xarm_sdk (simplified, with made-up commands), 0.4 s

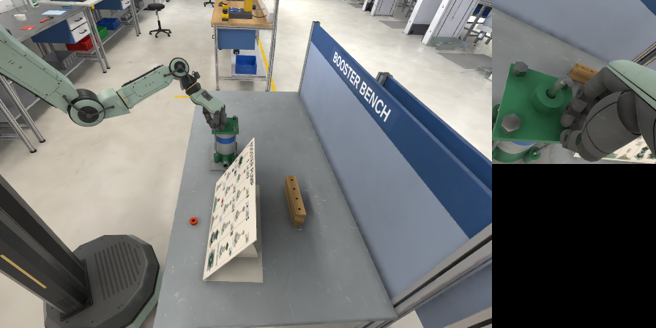R 704 -72 215, 3 -4 -100, 57 -82 5, 7, tips 20 41 148, 30 62 148, 8 72 149, -13 48 78. Base. Camera 317 -859 808, 42 60 -68, 84 -54 4
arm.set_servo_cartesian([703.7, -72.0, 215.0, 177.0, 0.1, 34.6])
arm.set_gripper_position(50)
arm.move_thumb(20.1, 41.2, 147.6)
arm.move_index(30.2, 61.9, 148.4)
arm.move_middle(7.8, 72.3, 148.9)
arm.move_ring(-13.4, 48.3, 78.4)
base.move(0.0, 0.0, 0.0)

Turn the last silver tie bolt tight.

arm.set_servo_cartesian([703.9, -74.7, 214.0, 177.0, 0.0, 15.6])
arm.set_gripper_position(0)
arm.move_thumb(24.3, 80.4, 129.4)
arm.move_index(27.2, 48.3, 142.3)
arm.move_middle(6.3, 51.1, 138.4)
arm.move_ring(-13.3, 48.4, 72.8)
base.move(-0.1, 0.0, 0.0)
